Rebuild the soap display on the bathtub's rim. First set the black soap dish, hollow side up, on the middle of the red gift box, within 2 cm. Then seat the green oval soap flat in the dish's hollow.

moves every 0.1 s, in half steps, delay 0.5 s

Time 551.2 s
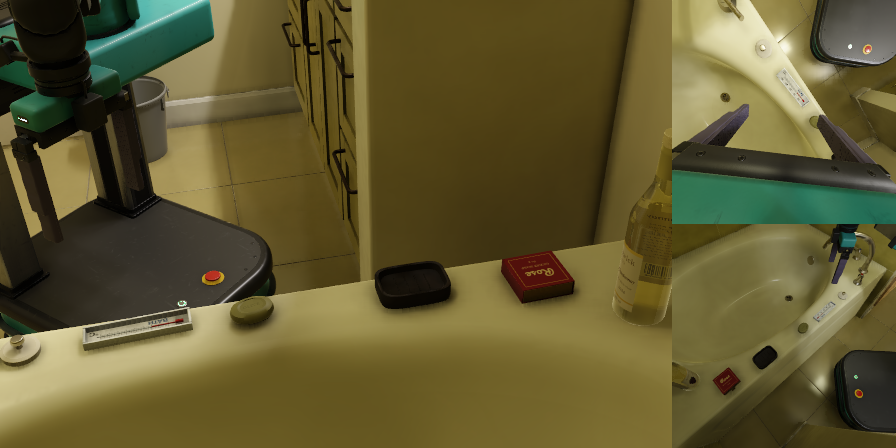C534 R418640469500600500556500583128e412574493

hold
R516506504501504498500
R539516512500508494500
R566530518502518487500
R589540526505532480496
R602544528507544475500
R608542529510552470497
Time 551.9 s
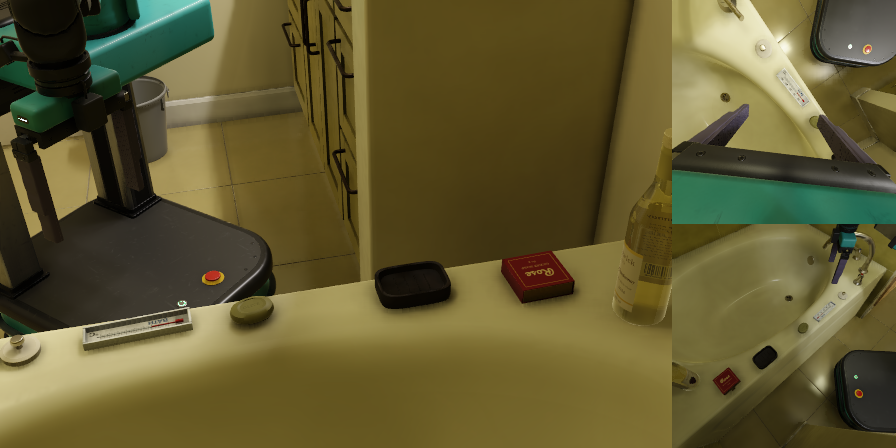C534 R418640469500600500556500583128e412574493

R606540527516558468500
R600538527520562469500
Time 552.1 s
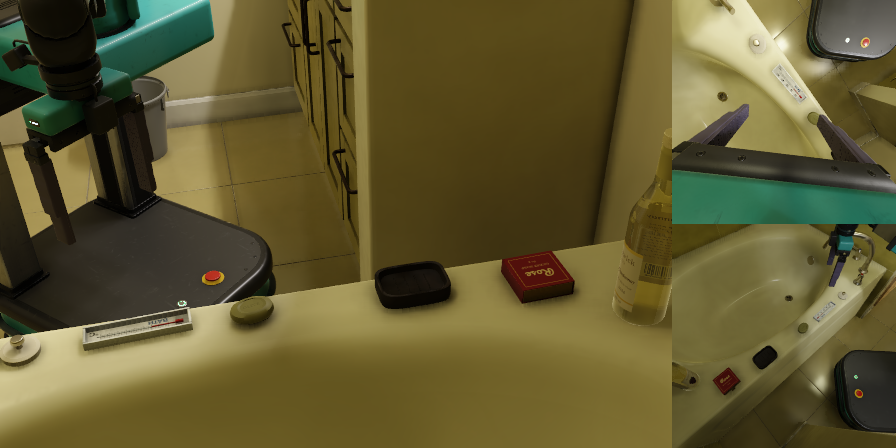C534 R423642471503600500560498580128e414575494

R593536525524562470500
R586534525529560471496
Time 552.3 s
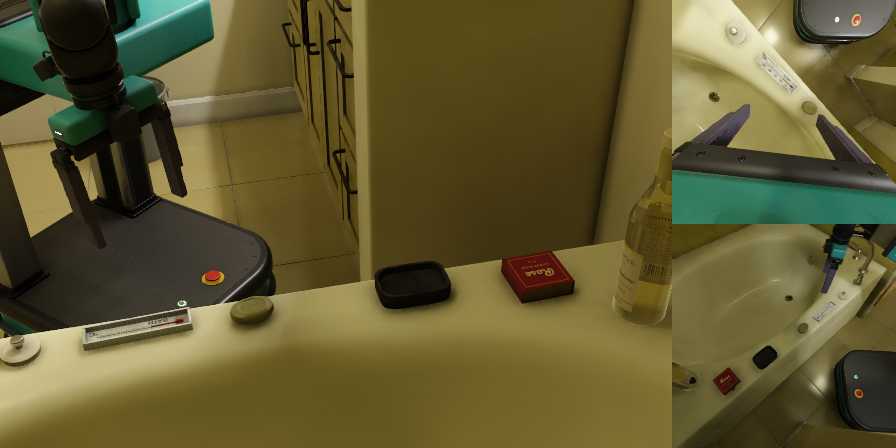C534 R433647474511599502569491571124e417579496

R584532523532560474500
R581528522534560475500
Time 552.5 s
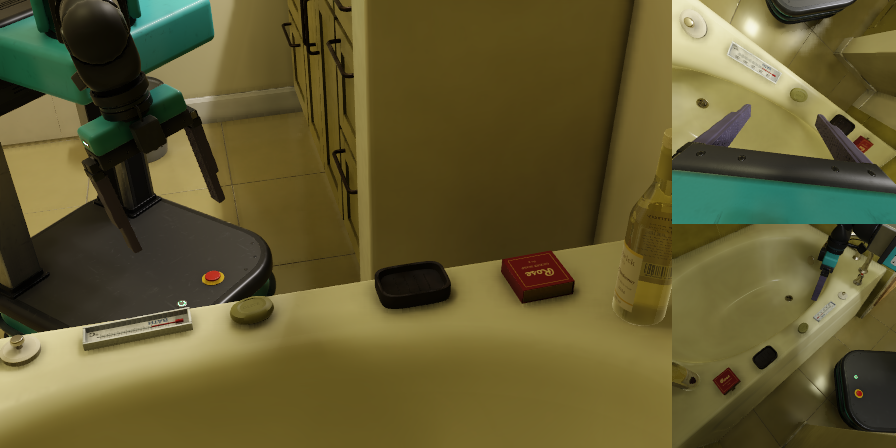C534 R442650476519598502578483560121e421584498

R580528522537558477500
R577528521541556477497
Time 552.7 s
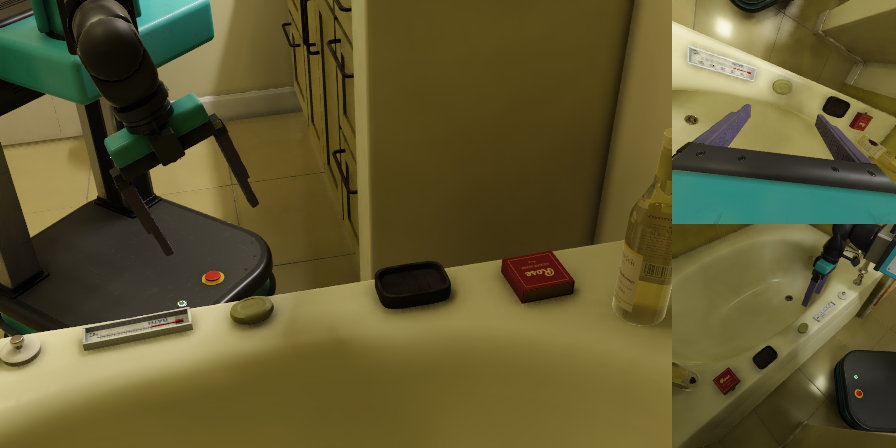C534 R455655480532594504588468534121e423589500

R577528521544554479500
R577528521546552480500
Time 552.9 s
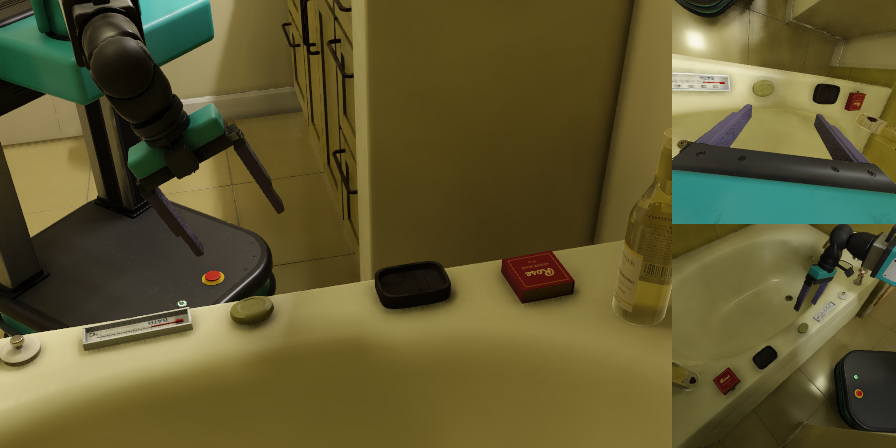C534 R461658482540591506590459517117e424594501

R580530522549550481500
R580530522549548483497
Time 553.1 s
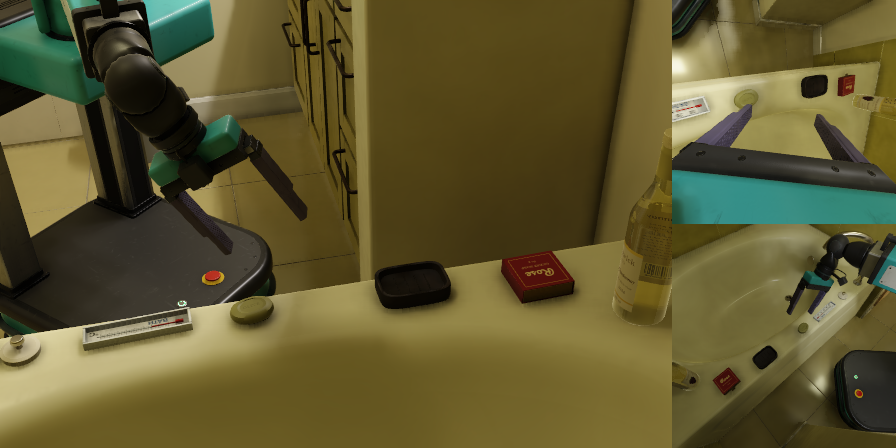C534 R472662485551585508585450485117e426599503

R585532525552546487500
R589536526555544488500
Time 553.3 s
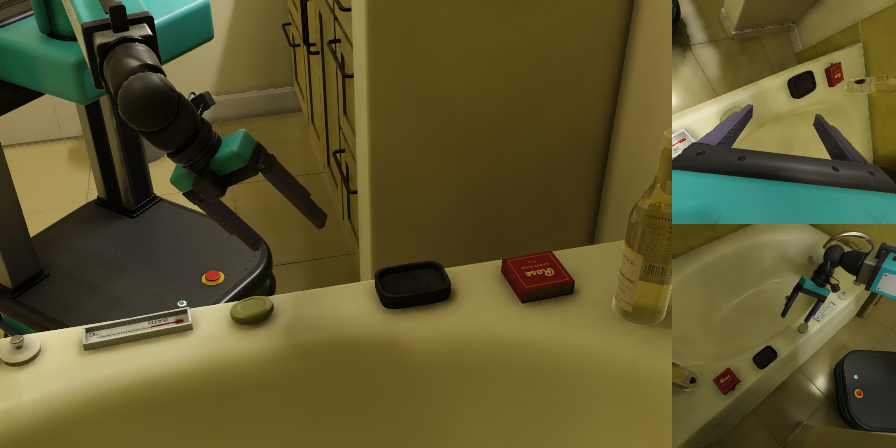C534 R480665488559580509576448461114e428605504

R589536526551538489500
R584534523543530491500
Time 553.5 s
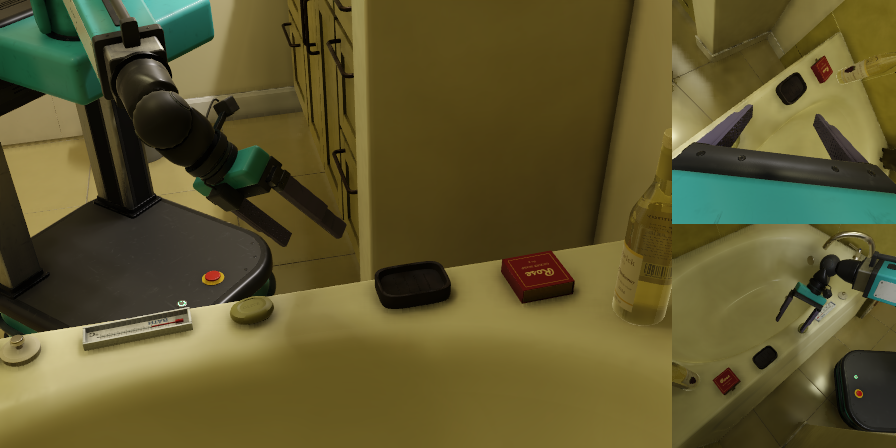C534 R488668490566574511563453439114e431611505

R568528520534520494500
R550520514522512498500
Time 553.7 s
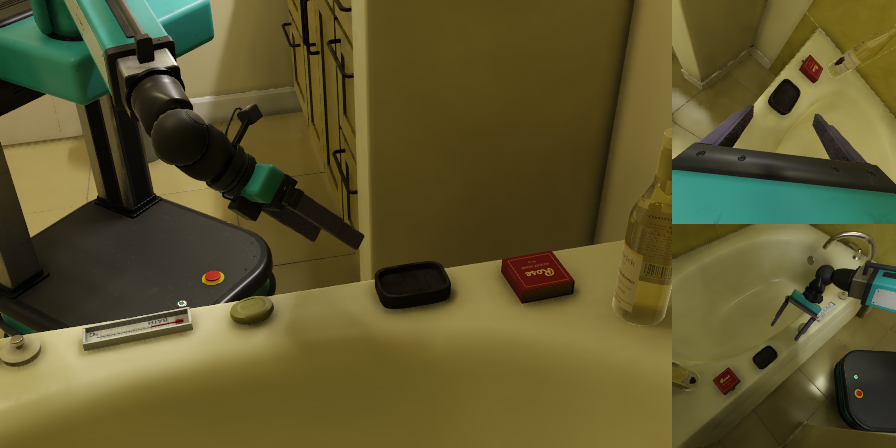C534 R497672493572569512549463421111e434617506

R528512511512506499500
R512504505
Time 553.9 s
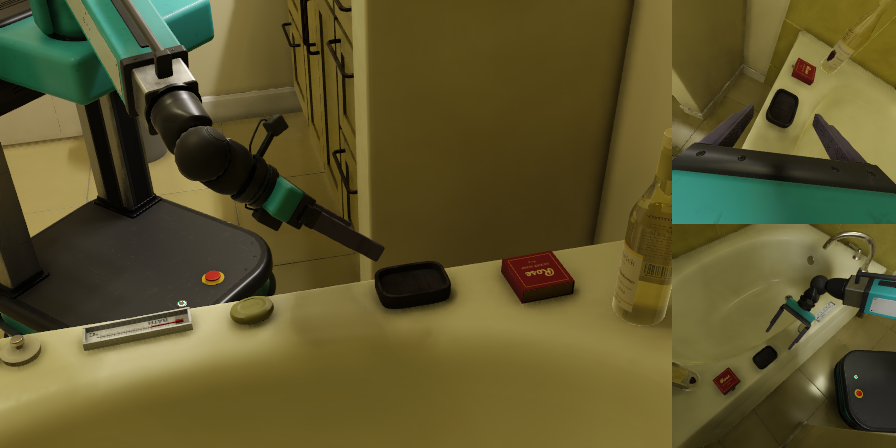C534 R506676496576563514535479409111e440623507

hold
hold
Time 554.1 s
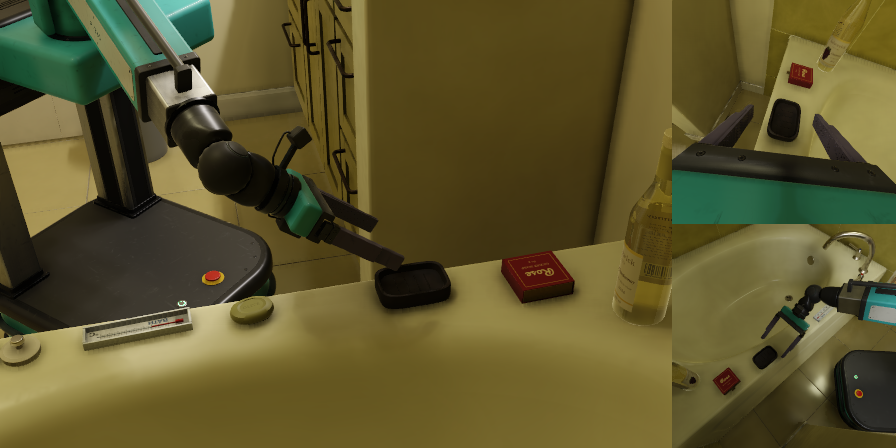C534 R513678498579560515527490404111e445629508

hold
R508522491500502500500
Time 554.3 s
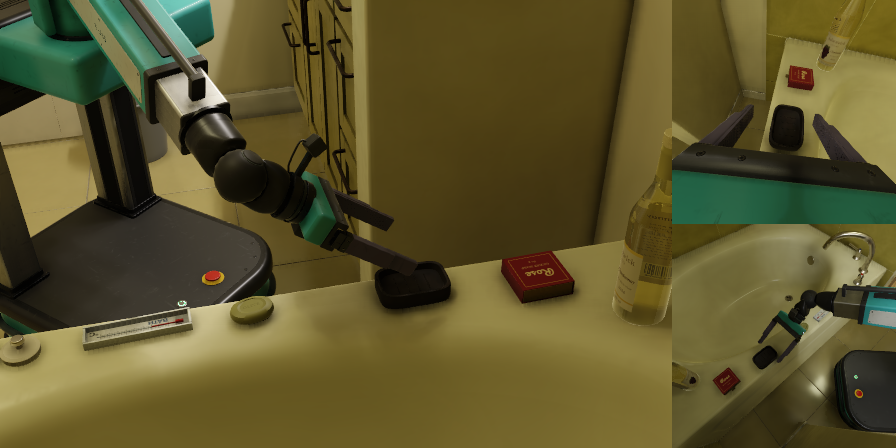C534 R519681500580558517522498402111e450632508

R516544483
R524558483500504500500
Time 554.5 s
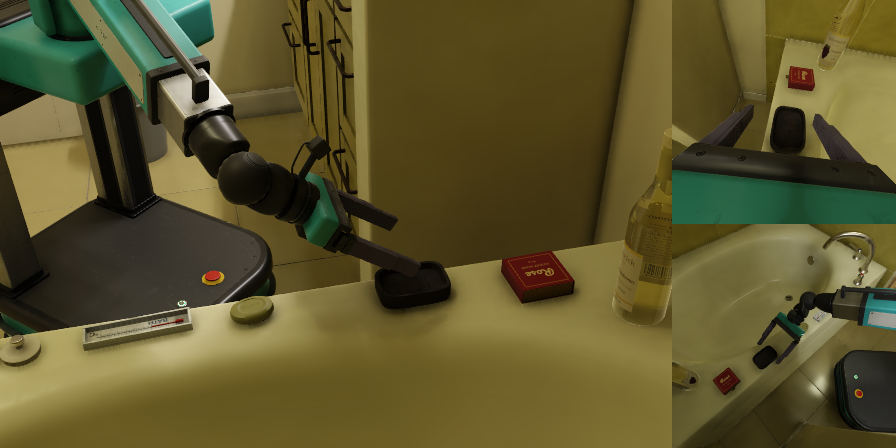C534 R520681501580557517521500402111e451633508

R523558487500504500460
R519548492500502500460
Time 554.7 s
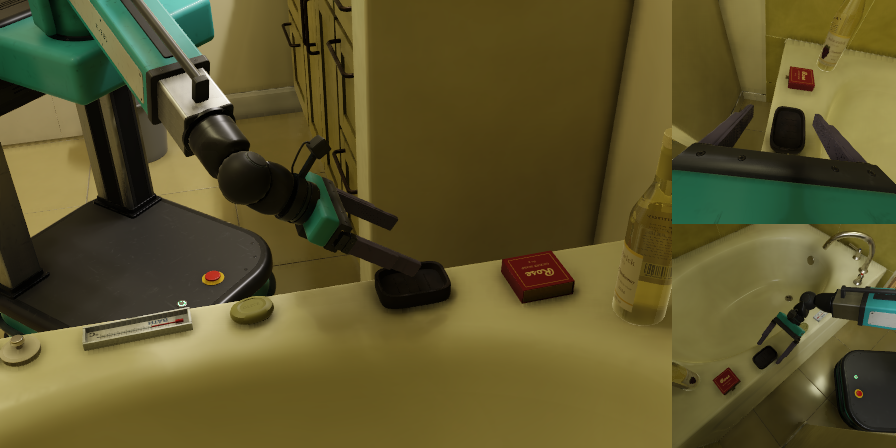C534 R520681501580557517521500402111e451633508

R512534497500500500460
R506516500
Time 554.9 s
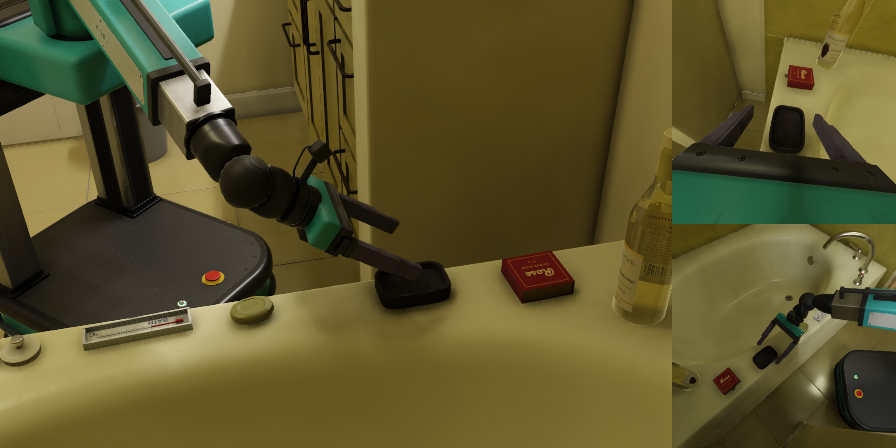C534 R521683500580557517520500402111e451634508

R502506501498500501460
R500502500500500500460
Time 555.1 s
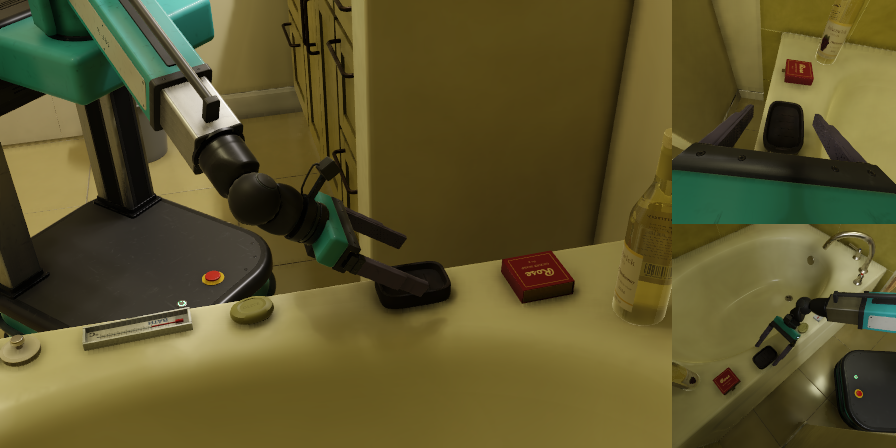C534 R524690498581557516519500402111e454640506

R500502500501500502490
R500500500501500502490
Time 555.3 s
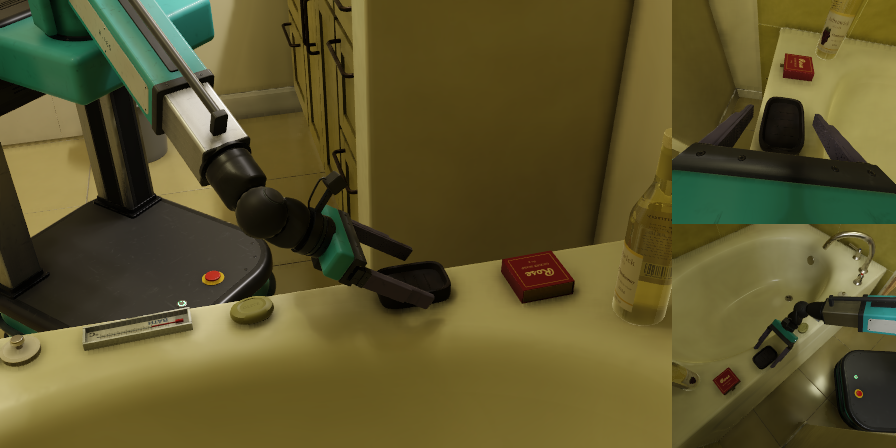C534 R525694497581557516519501402111e456644505

R500500500500500500490
hold
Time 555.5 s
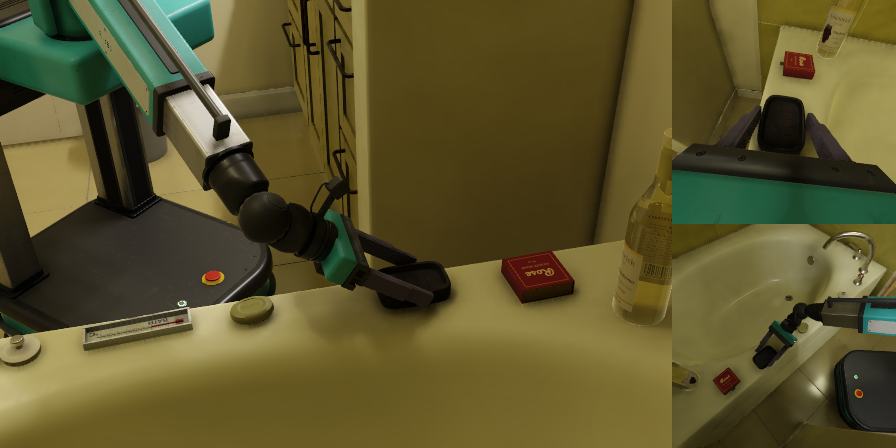C534 R526696497581557516519500402084e456646505

hold
hold
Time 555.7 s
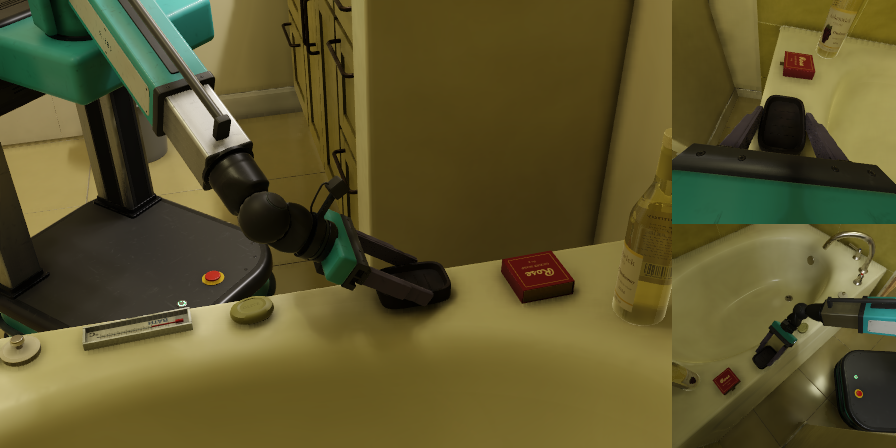C534 R526696497581557516519500402078e456646505

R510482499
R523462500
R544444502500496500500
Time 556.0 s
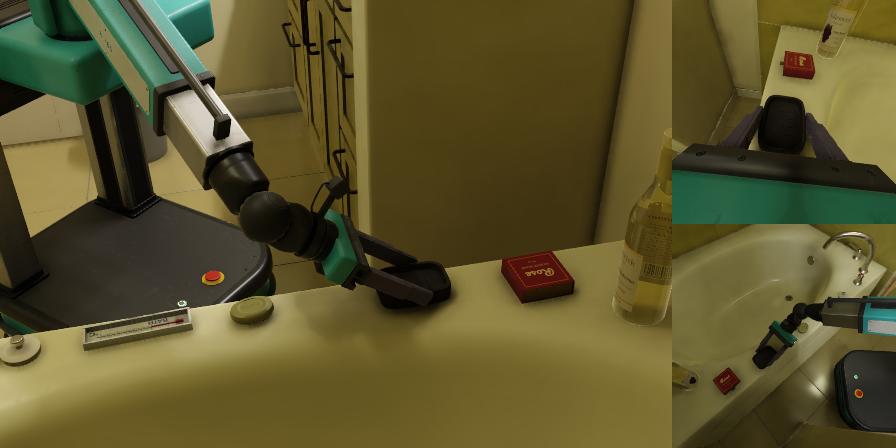C534 R526696497581557515519500402078e456646505

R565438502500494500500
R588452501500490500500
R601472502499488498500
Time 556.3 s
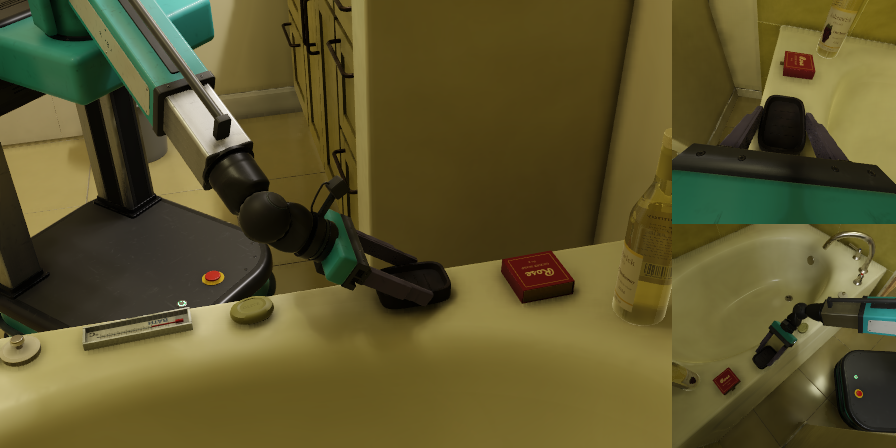C534 R526696497581557515519500402078e456646505

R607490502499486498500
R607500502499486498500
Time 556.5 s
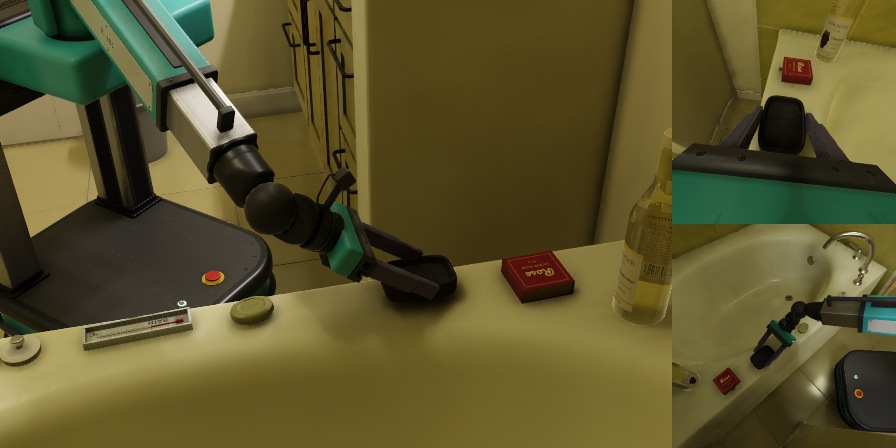C534 R528693497580557516519500402078e458643505

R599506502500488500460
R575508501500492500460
